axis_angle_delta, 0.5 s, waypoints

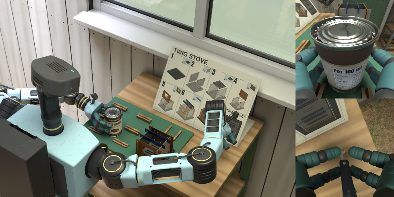R 575 -394 64, 28 -13 -95, -42 -91 0, 9, tips 19 -12 109, 19 13 109, -19 13 110, -19 -12 108. L 415 37 65, 7 -96 -26, -100 -7 0, 64, tips 18 39 131, 19 -40 131, -19 -41 131, -19 42 131. Base. Camera -690 -845 1415, 64 41 -65, 56 -83 2

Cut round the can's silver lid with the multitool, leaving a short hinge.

right position: -1.8 0.5 -3.2; rotation: -0.43 -0.90 -0.01 15.5; gripper: 0.9; thumb: 0.0 -0.1 -0.1; index: 0.0 0.0 0.0; middle: 0.0 -2.1 -2.3; ring: 0.0 1.9 -1.5
left position: 0.0 0.0 0.0; rotation: 0.53 0.40 0.75 0.6; gripper: 4.9; thumb: 0.0 -0.8 0.0; index: 0.1 1.5 -0.1; middle: 0.1 1.4 -0.1; ring: 0.1 -1.4 -0.1
base: 0.0 0.0 0.0
